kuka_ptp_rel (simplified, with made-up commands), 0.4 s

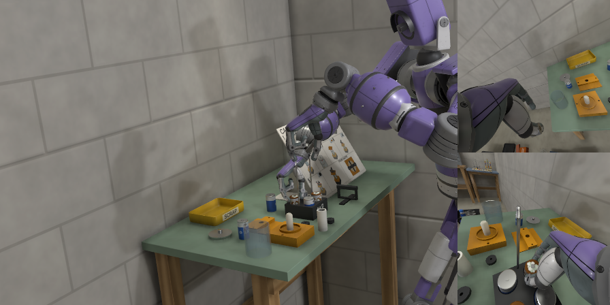R joints 61 65 -66 116 -132 43 -116, 448 -176 63, -8 39 -92, 100 4 -8, 16, tips 15 26 124, 16 68 125, 6 44 66, -10 41 59. L joints 85 54 -44 116 67 -87 31, 497 192 296, 1 -1 -100, -94 34 -1, 20, tips 15 -23 124, 15 -72 126, 6 -43 74, -10 -41 66. Torso joints 484. Base. Camera 823 1494 643, -10 -97 -23, -99 13 -11

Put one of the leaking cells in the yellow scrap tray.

R: PTP_REL {A1 3.73, A2 2.08, A3 2.10, A4 3.94, A5 4.90, A6 4.65, A7 -0.47}
R: GRIP(0.1)
R: SET_thumb({thumb_x -0.1, thumb_y 3.2, thumb_z -1.6})
R: SET_index({index_x 0.6, index_y -3.5, index_z -1.2})
R: SET_middle({middle_x 0.0, middle_y 1.1, middle_z -2.4})
R: SET_ring({ring_x 0.0, ring_y 0.4, ring_z -1.0})
L: PTP_REL {A1 -0.03, A2 0.05, A3 0.02, A4 0.03, A5 0.02, A6 0.03, A7 0.00}
L: GRIP(20.0)
